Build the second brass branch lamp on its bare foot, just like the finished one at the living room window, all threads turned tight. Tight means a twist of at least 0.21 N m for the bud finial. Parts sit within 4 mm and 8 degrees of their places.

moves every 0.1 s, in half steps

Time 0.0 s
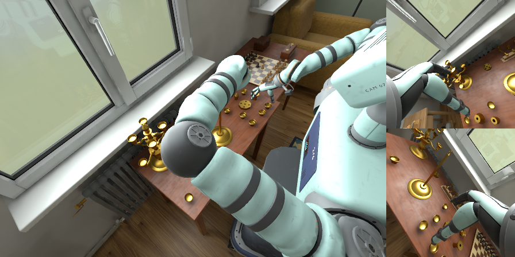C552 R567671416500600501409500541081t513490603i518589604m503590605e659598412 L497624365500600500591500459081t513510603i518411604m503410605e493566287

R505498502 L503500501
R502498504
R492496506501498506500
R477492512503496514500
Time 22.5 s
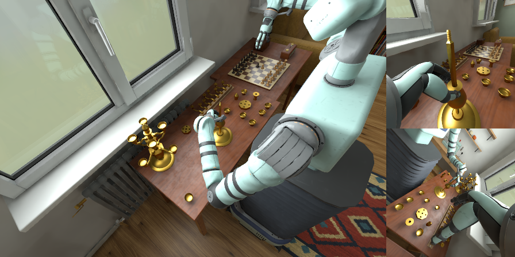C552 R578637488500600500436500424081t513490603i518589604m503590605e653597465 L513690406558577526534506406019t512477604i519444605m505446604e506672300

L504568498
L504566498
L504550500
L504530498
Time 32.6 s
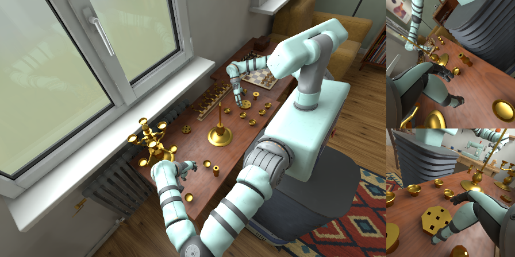C552 R555717466542589481460499408081t513490603i520589604m506590605e612658474 L472699335501600500435500424048t512491604i520430605m506431605e489645254

hold
R504500500500500500500
hold
R504500498
hold
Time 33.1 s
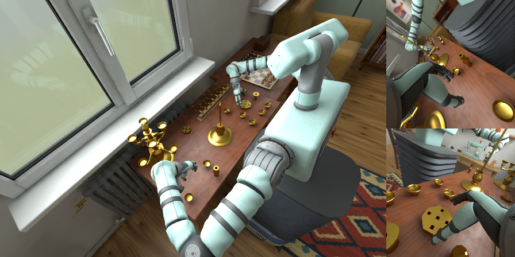C552 R555717466542589481460499408081t513490603i520589604m506590605e611658474 L472699335501600500435500424048t512491604i520430605m506431605e489645254

hold
R512512496
R517524494502500499500
R519528493
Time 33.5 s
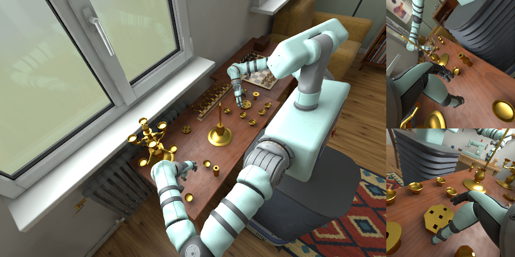C552 R557721465543588482460500408081t513490603i520589604m506590605e612659474 L472699335501600500435500424048t512491604i520430605m506431605e489645254

R519528493
R518526491
R514522493
hold
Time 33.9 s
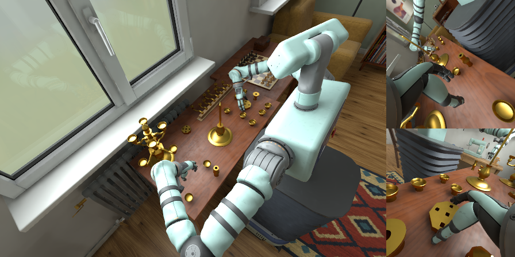C552 R559726464543588482460500408081t513490603i520589604m506590605e614662473 L473699335501600500435500424048t512491604i520430605m506431605e489645254

hold
R504500498
hold
Rt500502501i500494501m500497500
Rt500504501i500492501m500495500
Rt500505501i500493501m500495500
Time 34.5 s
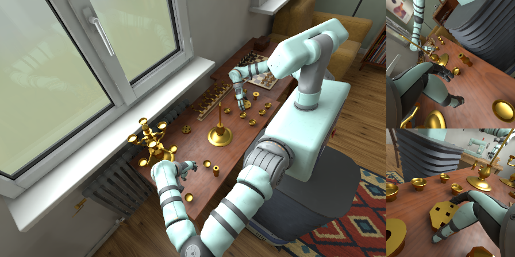C552 R559726464543588482460500408080t513492604i520582605m506586605e614662473 L472699335501600500435500424048t512491604i520430605m506431605e489645254

Rt500505501i500495500m500495500
Ri501500500m500495500
Rt500498500m500495500
Rm500495500
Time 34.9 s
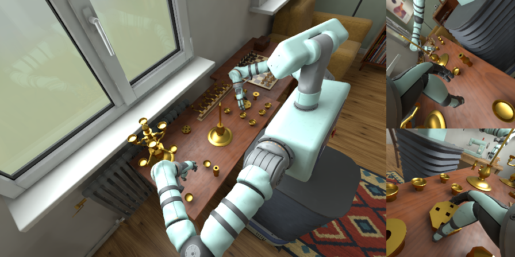C552 R559726464543588482460500408076t513493604i520582605m506582605e614662473 L472699335501600500435500424048t512491604i520430605m506431605e489645254

Rt500499500i500499500m500499500
Rt500507502i499495501m500496501
Rt500515503i499492501m499492500
Rt500520503i499490501m499490500
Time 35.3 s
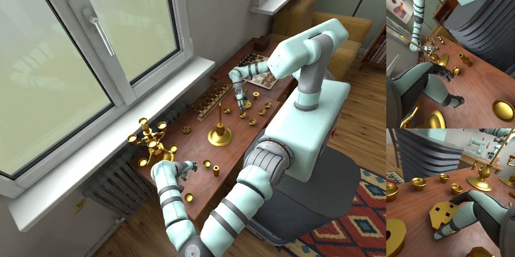C552 R559726464543588482460500408071t513497605i520580606m505580605e614662473 L473699335501600500435500424048t512491604i520430605m506431605e489645254

Ri499490501
Rt500518502i499489501m500489500
hold
R504498500t500517502
R504484500
R504470498
R504462498
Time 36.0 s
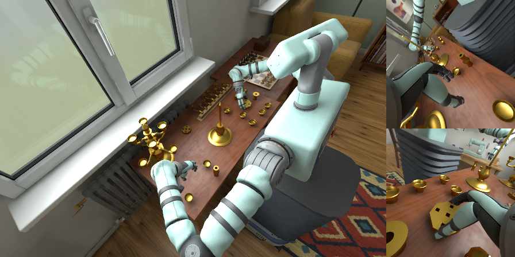C552 R560723464543588482460500408070t512497605i519580606m505580606e615661474 L472699335501600500435500424048t512491604i520430605m506431605e489645254

R501462497 L506498495
R502476499
R502490499
hold
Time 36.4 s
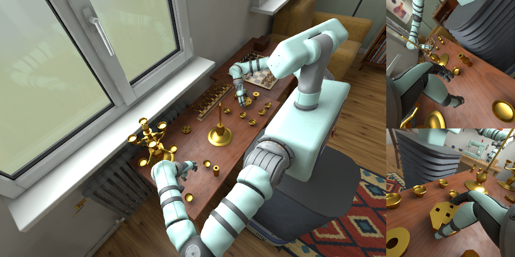C552 R559718464543588482460500408070t511497605i519580606m505580606e616658474 L473699335501600500435500424048t512491604i520430605m506431605e489645254

hold
R496478488500502500500
R486458478t503517502m500489499
R474436466500504500500
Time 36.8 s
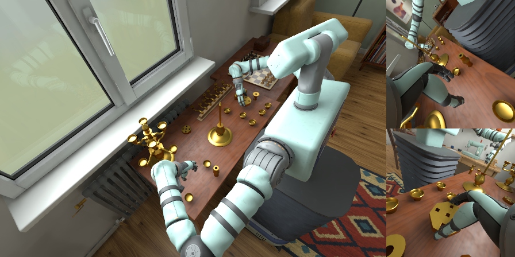C552 R558714462543588482460500408070t512497605i519579606m505580606e616657475 L473699335501600500435500424048t512491604i520430605m506431605e489645254

R464418456500506500500
R458406450500506500500
R456400446500506500500
R458400445498506501500e448492500
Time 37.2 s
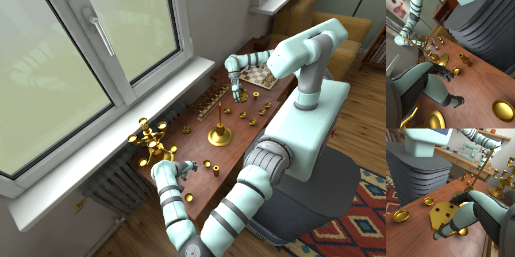C552 R548695451542589481456502410070t513497605i519579606m505580606e612652476 L473699335501600500435500424048t512491604i520430605m506431605e489645254

R457402443498508501500
R456402441498508501500
R455404440498508501500
R455406438498508501500
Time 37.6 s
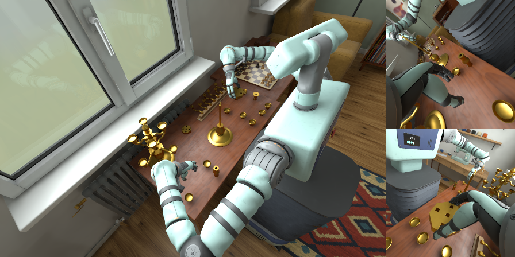C552 R537674439541589478451501413070t513497605i519579606m505580606e603649476 L473699335501600500435500424048t512491604i520430605m506431605e489645254

R454408436498508501500
R453412434498510501500
R451418431500510500500
R450428425501512502500
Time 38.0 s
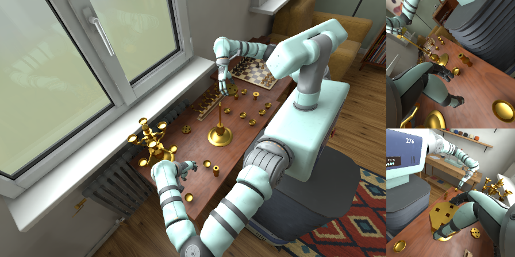C552 R526655424540588476445502416070t513497605i519579606m505580606e587644473 L473699335501600500435500424048t512491604i520430605m506431605e489645254

R450444420499514503500
R456474428498514501500
R464502440498512501500
R479518459499510503500
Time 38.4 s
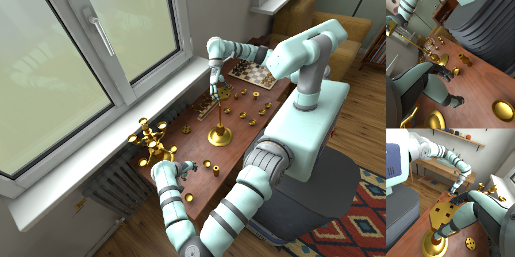C552 R515649409537588472438502422070t513497605i519579606m505580606e574642467 L473699335501600500435500424048t512491604i520430605m506431605e489645254

R491520478t500517502i500490501m500490499
R500512491
R503504496
hold
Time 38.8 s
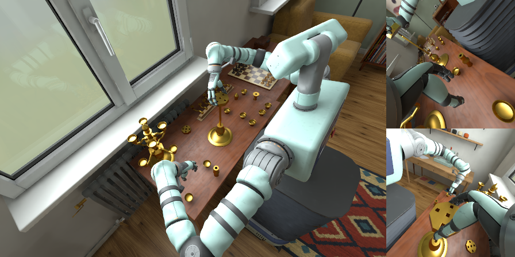C552 R514652405536589471436501423070t511497605i520579606m505580606e573645465 L473699335501600500435500424048t512491604i520430605m506431605e489645254

hold
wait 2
Rt503517502
R505494502
hold
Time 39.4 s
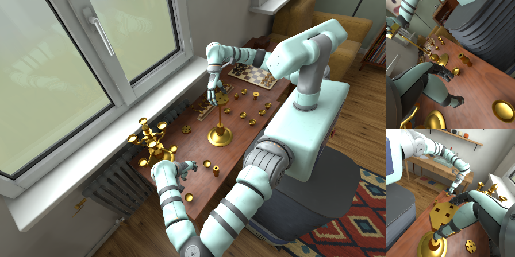C552 R513652406536589471436501423070t512497605i520579606m505580606e573645465 L473699335501600500435500424048t512491604i520430605m506431605e489645254

R504496500
hold
hold
R504506498497500499500
R504516498
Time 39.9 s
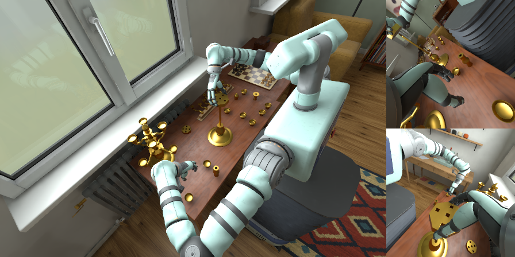C552 R513654406536588470436500423070t512497605i520579606m505579605e573646465 L473699335501600500435500424048t512491604i520430605m506431605e489645254

R504520500e490520489
R504520500e490520489
R504520500e494512492
R504520500500500500500
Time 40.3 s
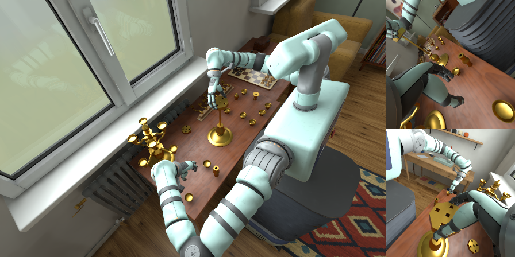C552 R513659406536588470436500423070t512497605i520579606m505579605e574650465 L473699335501600500435500424048t512491604i520430605m506431605e489645254

R504516500
R504514500
R504506498
R504500498
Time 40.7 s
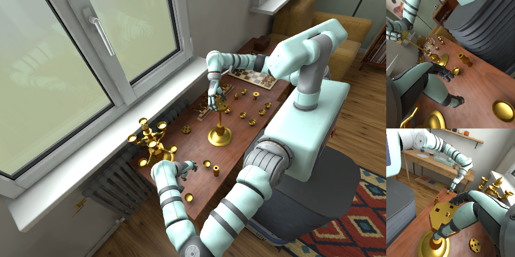C552 R513662406537588470436501423070t513496605i520579606m505579605e575652465 L473699335501600500435500424048t512491604i520430605m506431605e489645254

hold
hold
hold
R504514500
R504534500
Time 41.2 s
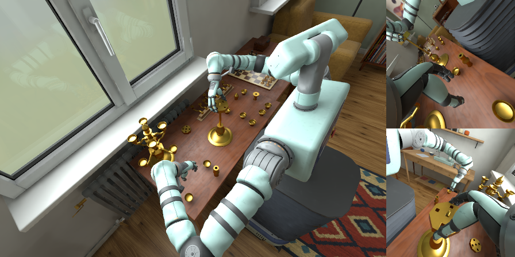C552 R513665406536588470436500423070t513496605i520579606m505579605e575653465 L473699335501600500435500424048t512491604i520430605m506431605e489645254

R504550500
R504560500
R504564498500498500500
R504564498
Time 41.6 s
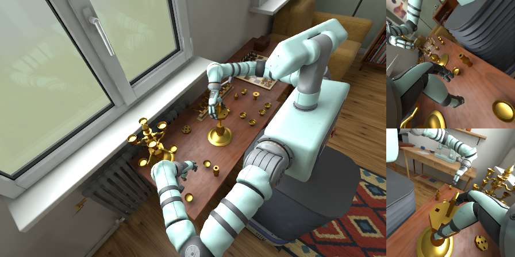C552 R513679406537588470437500423070t513496605i520579606m505579605e578660464 L473699335501600500435500424048t512491604i520430605m506431605e489645254

R504564500
R504564500
R504560500
R504554500
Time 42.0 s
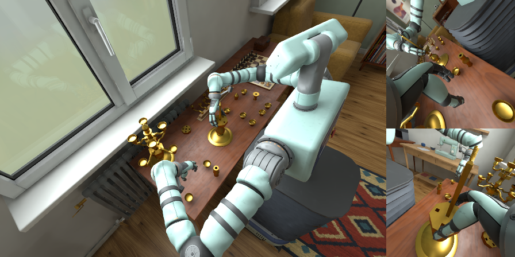C552 R514694406537588470437501423070t512496605i520579606m505579605e580666462 L473699335501600500435500424048t512491604i520430605m506431605e489645254

R504540498501498502500
R504526498
R504512500
hold
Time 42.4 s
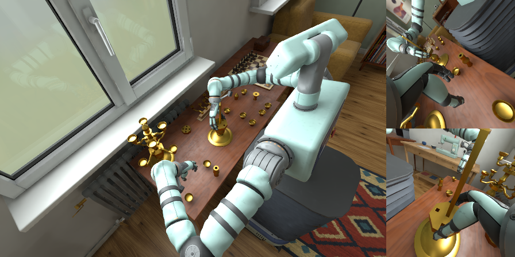C552 R513699406537588471437500422070t512496605i520579606m505579605e581669461 L473699335501600500435500424048t512491604i520430605m506431605e489645254

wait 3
R504502498t500509501i500495500m500495500
Rt499500500i499500500m500499500
R504500500t500499500i500501500m500501500
Rt500499500i500502500m500502500
Rt500499500i500502500m500502500
Ri500503500m500503500
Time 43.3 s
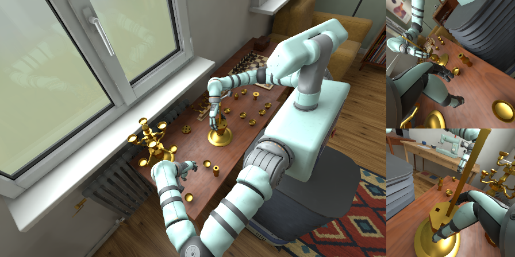C552 R513699406537588471437500422076t512493604i520582606m505582605e581669461 L473699335501600500435500424048t512491604i520430605m506431605e489645254

Rt500498499i500504500m500508500
Rt501497499i500505499
Ri500504499
Ri500503499
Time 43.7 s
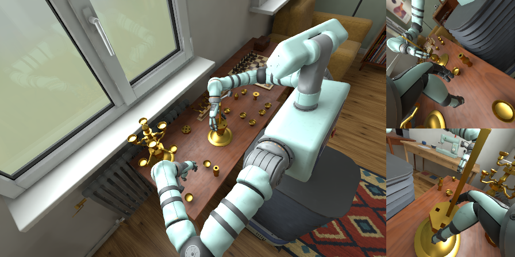C552 R513699406537588471437500422081t513491603i520586605m505589605e581669461 L473699335501600500435500424048t512491604i520430605m506431605e489645254

hold
Rt500499500
hold
hold
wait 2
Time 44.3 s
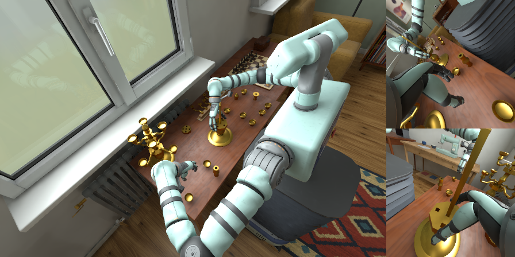C552 R513699406537588471437500422081t513489603i520589604m505589605e581669461 L473699335501600500435500424048t512491604i520430605m506431605e489645254

R499488503
R491468509
R489458513
R490460512
